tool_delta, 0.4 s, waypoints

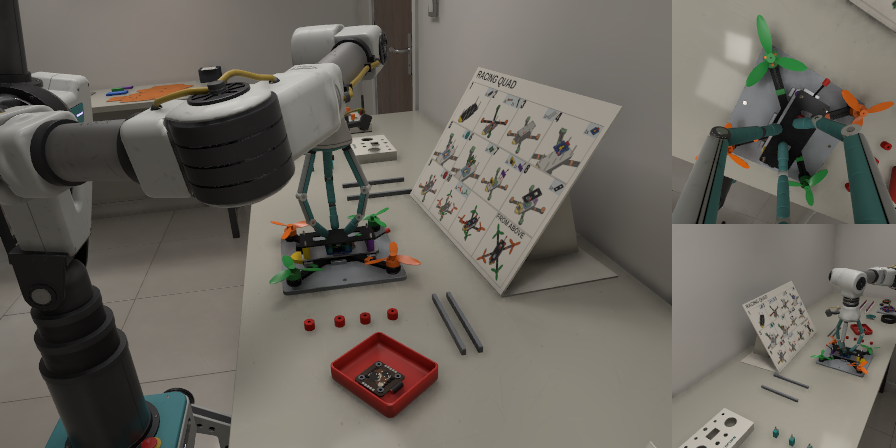R -29 374 788, 1 100 -5, 11 -5 -99, 23, tips 0 -10 198, 20 10 199, -20 10 199. Base. Camera 428, -3 42 91, 100 8 0

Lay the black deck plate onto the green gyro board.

R500500500500500500524t500477502i508507500m492506500 B500500500
